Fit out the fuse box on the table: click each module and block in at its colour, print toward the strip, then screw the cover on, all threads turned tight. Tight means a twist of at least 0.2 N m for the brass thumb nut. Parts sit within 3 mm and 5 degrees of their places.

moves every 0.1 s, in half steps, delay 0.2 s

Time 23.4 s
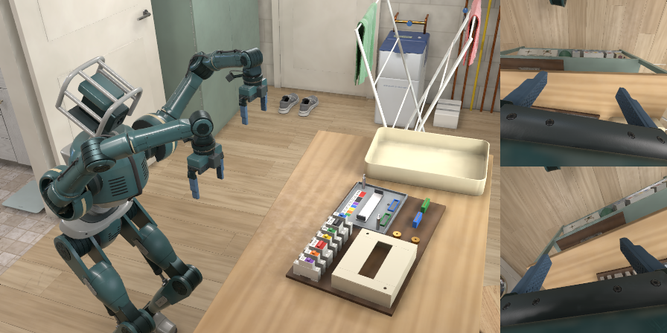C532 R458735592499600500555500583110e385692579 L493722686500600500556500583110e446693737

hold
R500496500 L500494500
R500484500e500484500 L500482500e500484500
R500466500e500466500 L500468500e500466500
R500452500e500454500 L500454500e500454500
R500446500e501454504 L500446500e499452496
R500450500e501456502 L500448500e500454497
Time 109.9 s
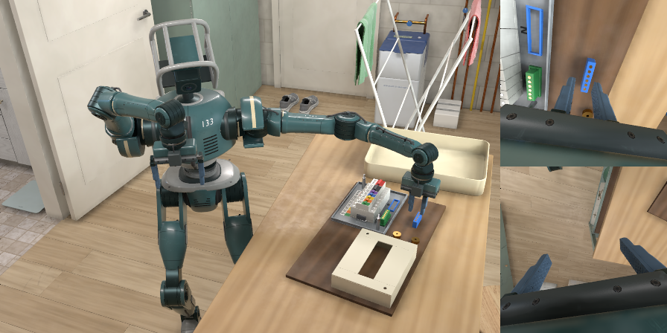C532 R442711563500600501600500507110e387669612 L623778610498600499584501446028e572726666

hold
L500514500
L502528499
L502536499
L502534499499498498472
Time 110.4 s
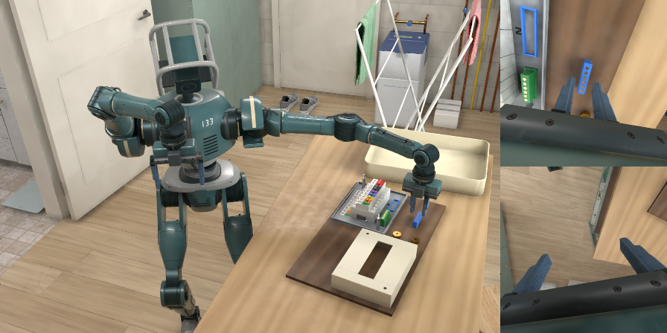C532 R442711563500600501600500507110e387669612 L624780610499600500584500446028e572726664

L501522502
hold
hold
L500496500
L497480503
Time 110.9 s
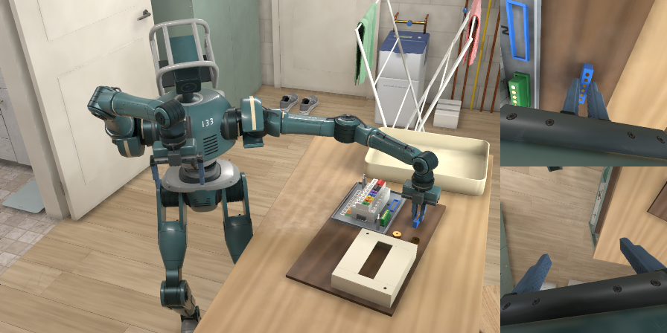C532 R442711563500600501600500507110e387669612 L624786610500600499585500447013e572728665

L492464512
L475462542
L457472571
L444484593e493446624
L441496595501500502500
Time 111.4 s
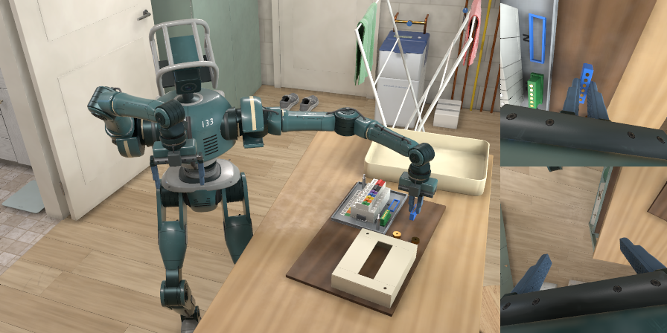C532 R442711563500600501600500507110e387669612 L621780616500600499585499447013e573724671

L455510571
L472518541
L489516515
hold
L501500502
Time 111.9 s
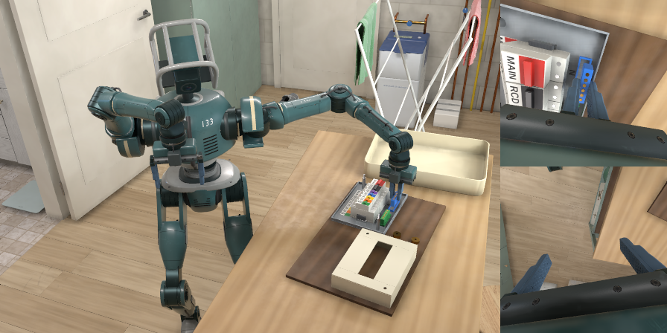C532 R442711563500600501600500507110e387669612 L610781633500600500585500447013e570714695

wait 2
L500500500
L498502501
L497504500
L497508500
L498514501
L500516500
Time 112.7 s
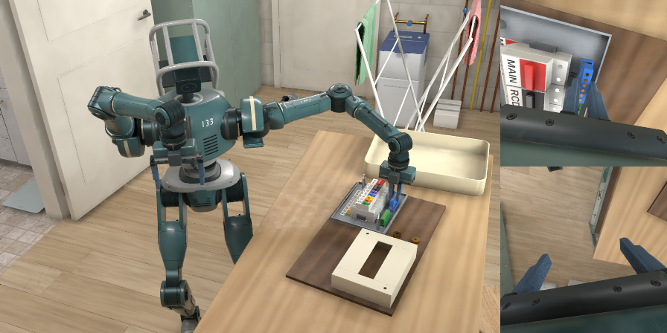C532 R442711563500600501600500507110e387669612 L610782633500600500585500447013e570713696

L500514500
L500510500
hold
hold
L502502499
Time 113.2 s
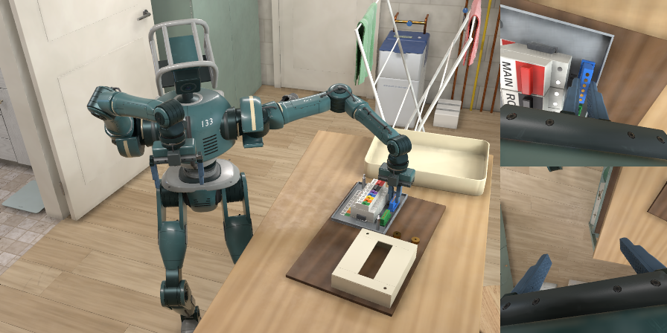C532 R442711563500600501600500507110e387669612 L610784634500600500585500447013e570713695

L502494499
L500492497
L499494498
L497502500
L500510500
L500512500
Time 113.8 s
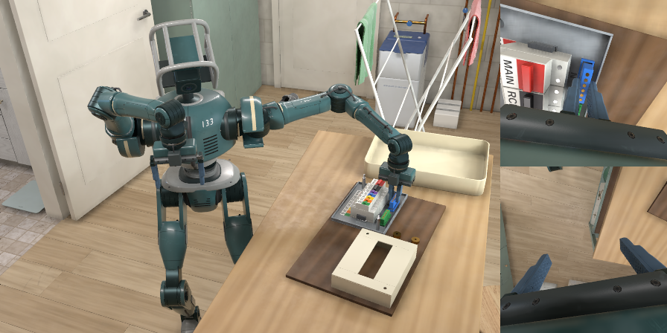C532 R442711563500600501600500507110e387669612 L610783633500600500585500447013e570713696

L500510500
hold
hold
hold
L500510500
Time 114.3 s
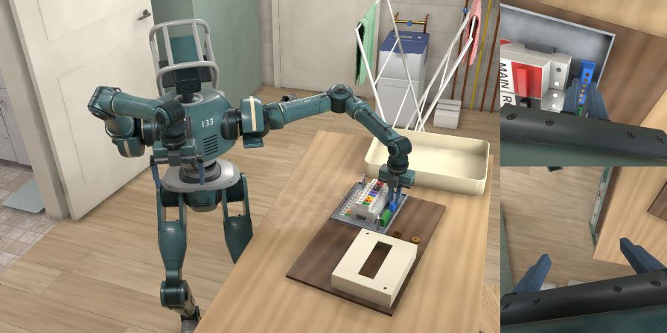C532 R442711563500600501600500507110e387669612 L610785633500600500585500447013e570714695

L500522500
L500532500
L500540500
L500540500
hold
L500530500
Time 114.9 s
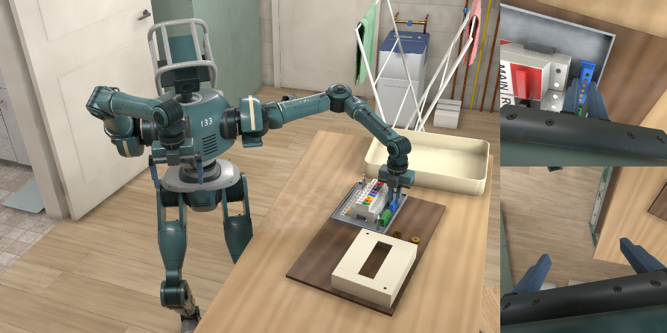C532 R441711563500600501600500507110e387669612 L610786633500600498585499447013e570714695

L500520500
L500508500
L499498498
L499496498
hold
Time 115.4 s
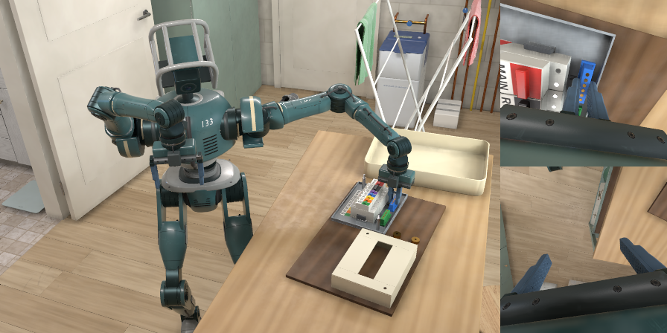C532 R442711563500600501600500507110e387669612 L610786633500600499585500447013e570714695

hold
hold
L500498500500500500500
hold
hold
hold
L500500500
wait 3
R500490500500506500460 L500500500500500500510
R500480500500516500460 L500496500500500500506
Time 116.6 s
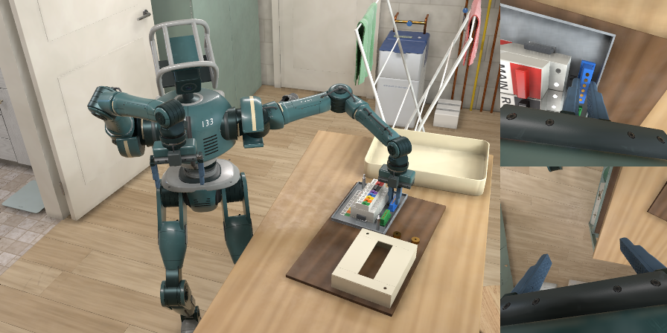C532 R442711563500600501600500507110e387669612 L610786633500600499585500447013e570713695

R500486500500538500460 L500478500
R500498500500560500460 L497458497500502500480
R500504500500572500460 L488436489500506500500
R500504500500576500460e509488514 L475426476497512500500
R500506500500576500460 L449444451493526498500
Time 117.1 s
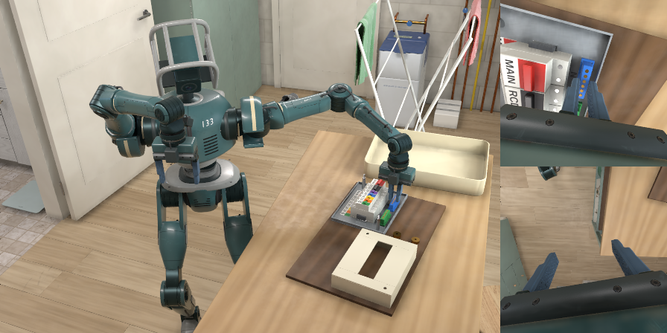C532 R442709563500600501599500488086e389668613 L610783633500600499585500447014e570713696

R500506500500576500460 L425472424488540495500
R500506500500578500460 L407490406485550494500
R500504500500578500460e500498503 L400496401484552493500
R500504500500578500464 L396496399482554491500
R500506500500574500500e495502497 L396496399483554488500
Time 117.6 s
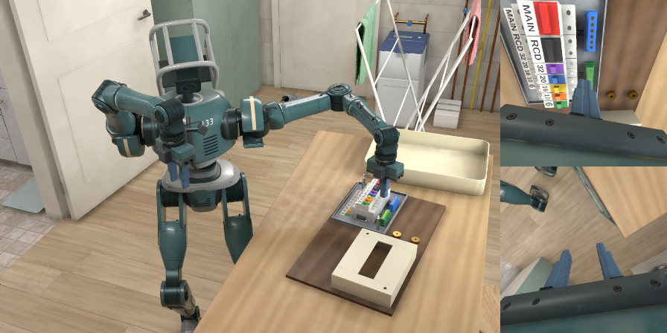C532 R442710563500600501564501423036e390666616 L595769619502600491567492426000e570713695

R500504500500560500500 L398496400484552487500
R500502500500542500500 L398496400484552487500
R499502498500524500500 L398496400484552484500
L398496400483550483500
R500500500 L396496399484550480500
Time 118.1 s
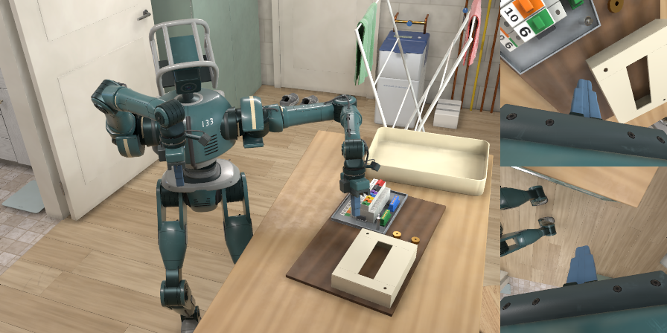C532 R442711563500600501511501401000e390665616 L568768593504597475524475406000e573719682

L400494401485550479500
L398494400487550477500e478532391
L400494401485548476500e469526393
L398494400486548473500e460520391
L400496403487546472500
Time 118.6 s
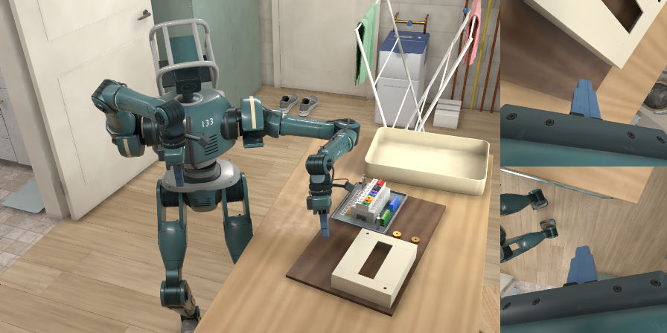C532 R442711563500600501507501400000e390665616 L541766567507591459475462411000e570729656

L398494400486546470500
L400494403486544470500
L399494402487544469500
L400494401488544466500
L400496401486542465500
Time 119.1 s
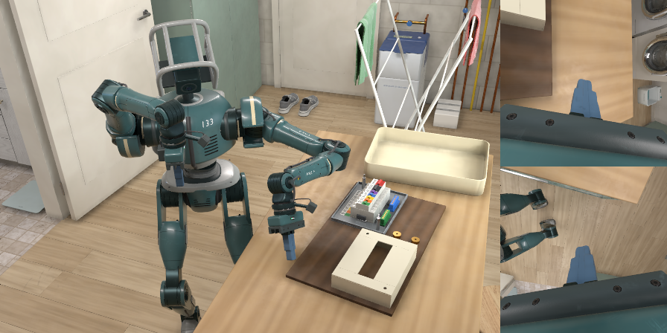C532 R442711563500600501508501400000e390666616 L514764542510583445432465436000e556734628

L399496402486542465500
L404494405488538463500
L413496413489534465500
L434496435491526474500
L456498456494518484500
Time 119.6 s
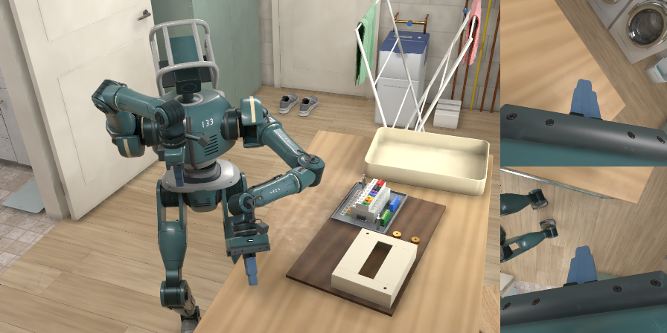C532 R442711563500600501508501400000e390666616 L487762516512573432406487470000e532732608

L482500478496508493500
L496502493
hold
hold
hold
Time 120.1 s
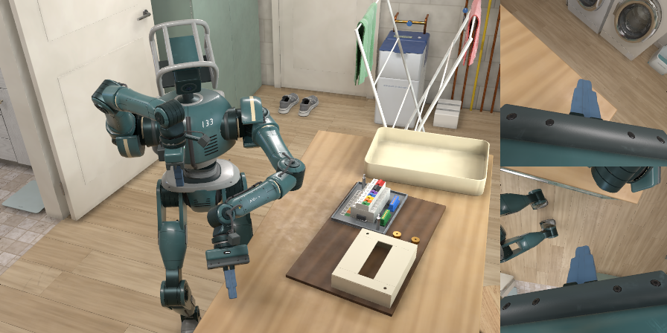C532 R442711563500600501508501400000e390666616 L476761506512567427401500484000e520731602

hold
hold
L501502502
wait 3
R500502500
R499506493497504500500
R496514480494510499500e490510488
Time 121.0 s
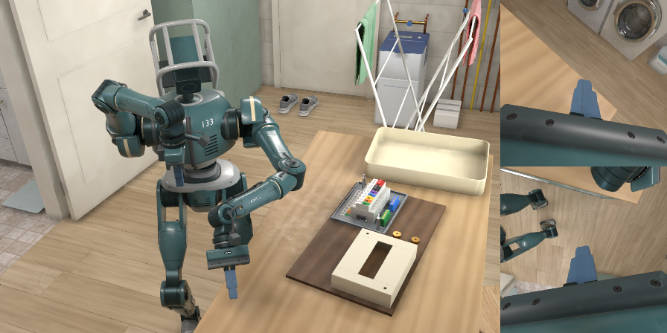C532 R442711563500600501508501400000e390666616 L476761506512568427401500484000e520731602

R494524464492518496500e483520476
R491536448488524495500e479528468
R488546435485532494500e475536463
R486552423481538490500e469546459
R483556413480544485500e463556455
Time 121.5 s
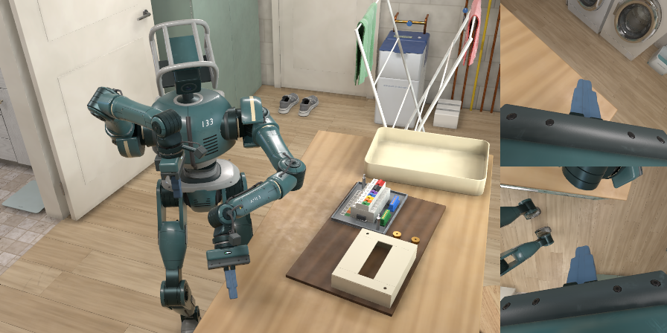C532 R441716556501600495496495400000e387669612 L476761506512568427401500484000e520731602

R478560407478548482500e458564455
R473562401474552478500e453570456
R469562399473554473500e453574461
R462560397473556470500e452580467
R456556399473556468500e452582473
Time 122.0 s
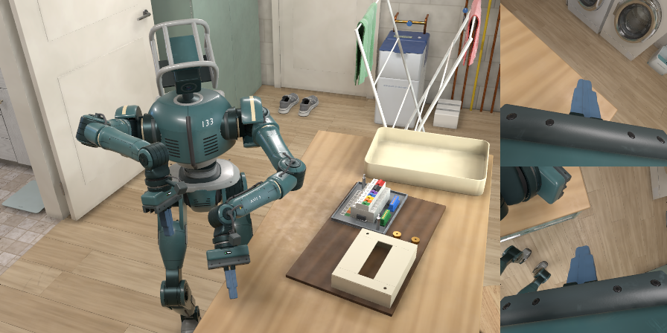C532 R435733531509595472451480415000e378684600 L476761506512568427401500484000e520731602

R448552405472554466500e449582479
R443546415473550468500e451576488
R441542425476546468500e455574493
R441536435477542469500e459568497
R443530446478536474500e461558503
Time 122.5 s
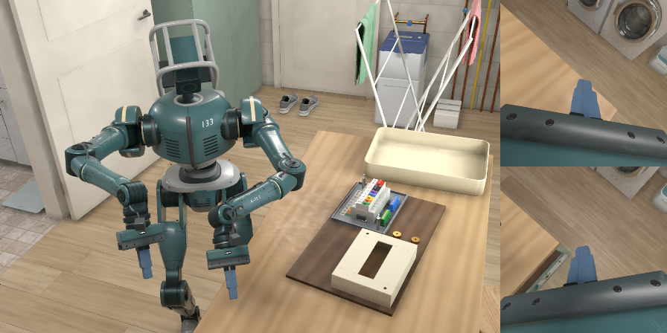C532 R422746507515582445413484454000e366705594 L476761506512568427401500484000e520731602

R447524458482530478500e468550505
R456518469486522483500e477538503
R469514479491516489500e487522503
R484506490495508494500e493514501
R495502497e497508500
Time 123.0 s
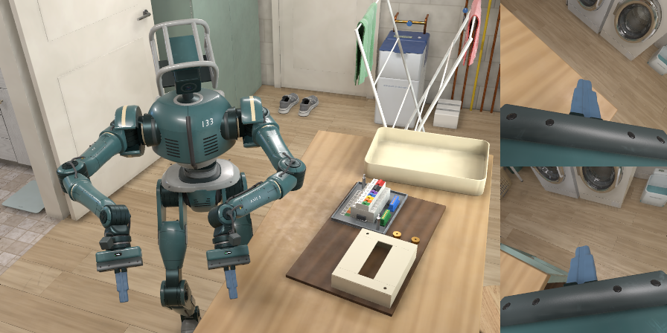C532 R409753495513569429402498481000e357720594 L476761506512568427401500484000e520731602

Re498502501
R500502500498500501500 L500502500
hold
B500500501
B500500506
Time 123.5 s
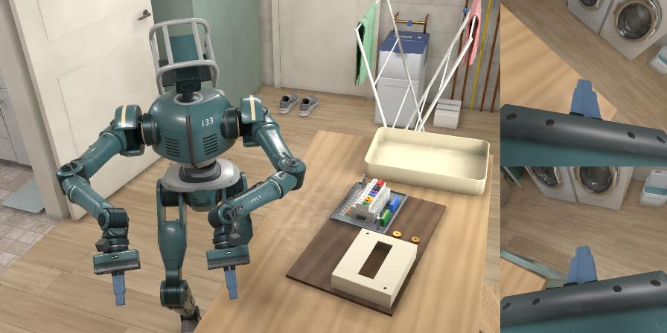C532 R407754494512568427401499483000e356721594 L476762506512568427401500484000e520730602

B500499516
B501498528
B501497539
B501497549
B501496558
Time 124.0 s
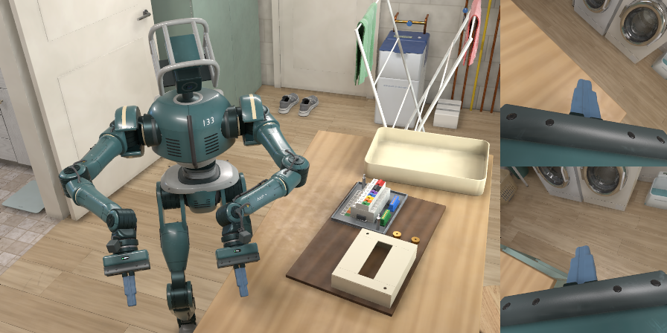C532 R418754493516567428403499478000e359721591 L486761509516568428402500478000e523730606

B501496565
B501495572
B501495577
B502495581
B502495582
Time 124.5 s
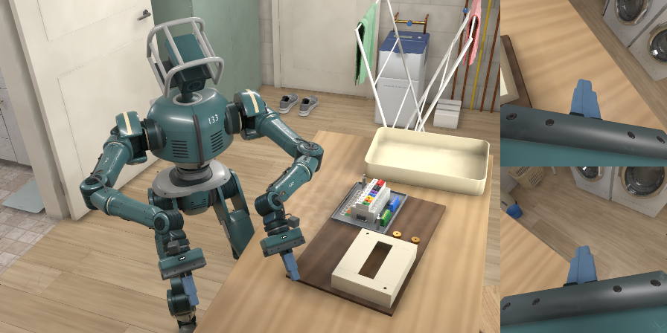C532 R460754492532568434410499456000e379721576 L523761523532568434410500456000e536730625

B502495582
B501495581
B501495577
B501495573
B502495567
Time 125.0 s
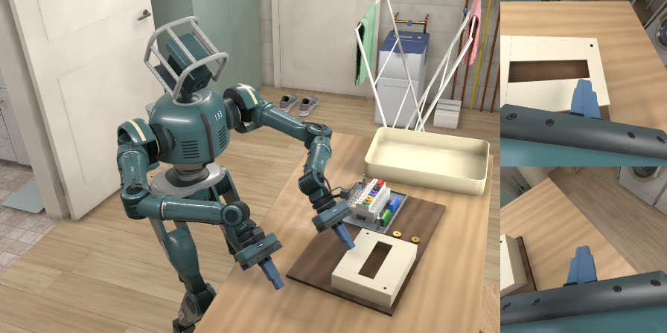C532 R508754504549568445425499434000e411721562 L560761551549568444425500434000e547730656

B502496560
B501497551
B500497542
B500498531
B501499520
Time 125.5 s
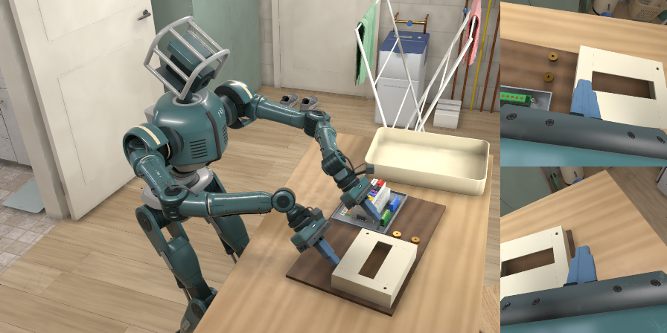C532 R548754526561568458444499417000e439721558 L587762585561568458444500417000e548730681

hold
hold
hold
hold
hold
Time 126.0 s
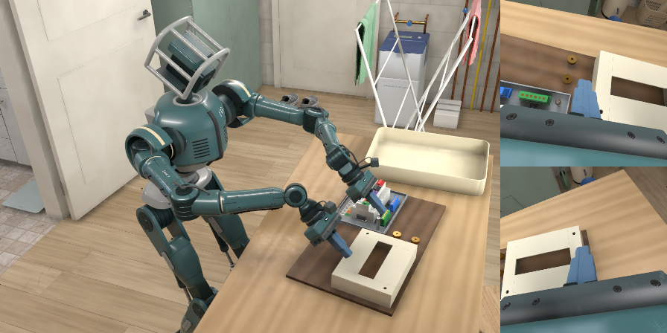C532 R555754532563568461448499415000e446721558 L591761592563568461448500415000e548730688

R495518494502502499500 L496496493502502499500
R488534489 L494494487
R489544486502504499500 L494504487502502499500
R494542492 L496518493
R497528497 L499518498
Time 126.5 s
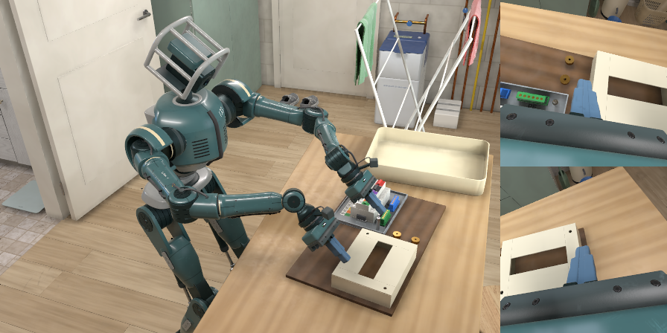C532 R554758530563567461447500415000e445723558 L591761590563567461447501415000e547730686

hold
hold
hold
R509514495501498502500 L509512492
R521532491 L519526485
R532562489500496503500 L523552478
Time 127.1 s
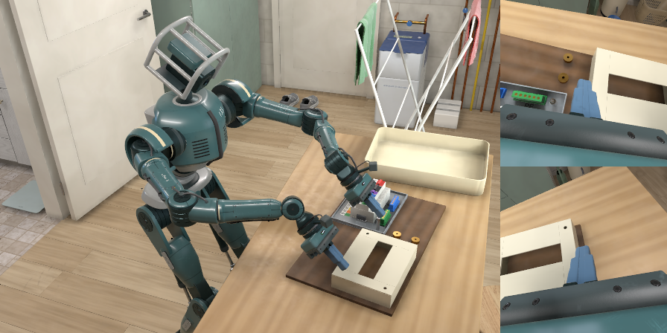C532 R553763530563567461446501416000e444726557 L590763589563567461447501415000e547731686

R536580491500496503500 L522568479503498500500
R526576497500498503500 L512566483
R514556504 L499544486
R507528512 L491522486
R508510516 L490506485
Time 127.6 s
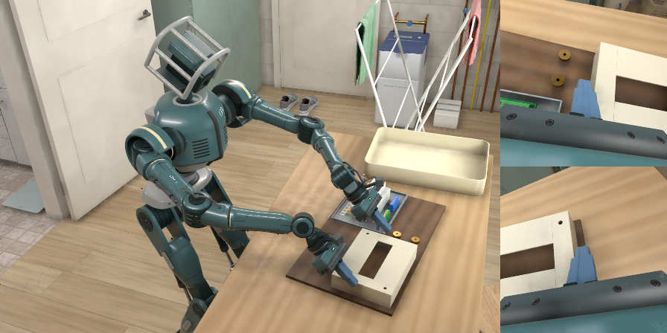C532 R560778527562569463448500414000e453733564 L595776585563568463447502415000e542736678

R510500518 L490502485
R510500518 L490500485
R511500520
R511498520 L487498485
R511488520 L487488485
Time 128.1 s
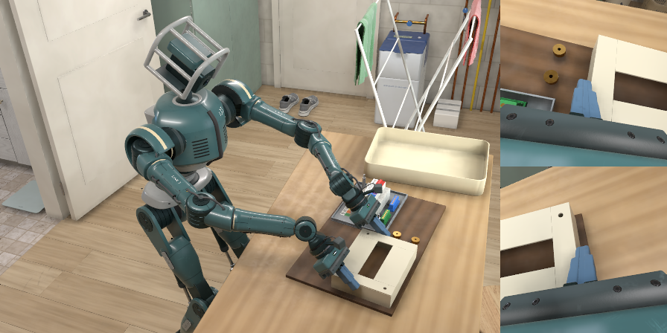C532 R561782529561569461447499415000e455734566 L594778582564568464448503414000e540737675

R511472520 L487472485
R511444520 L487444485496504501500
R511422520 L487422485
R511410520 L487410485
R510412525 L488410489
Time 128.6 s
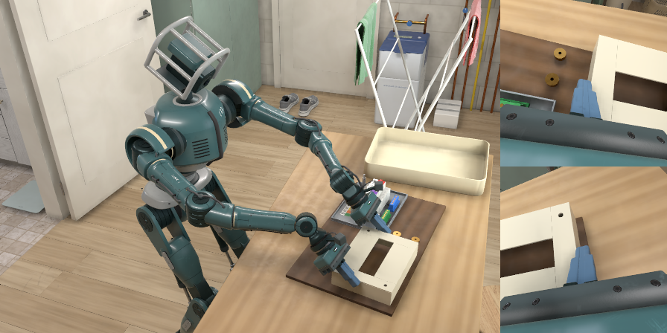C532 R561777529561569461447498415000e454732565 L594774582564568464449503414000e540735675

R512430540 L488428505
R515452560 L492450525
R521474589 L496472552
R525488612 L500486575e540500589
R526496629 L502494591e538498606
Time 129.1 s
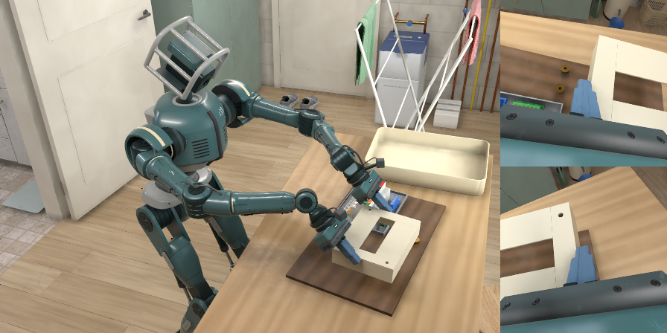C532 R562759533560569460447498415000e454724564 L595756586564568464449503414000e544727679

R525496635 L502494597e529502608
R525496637 L502494600
R525496640 L501494602
R525498640 L503494601
R525496640 L503494601
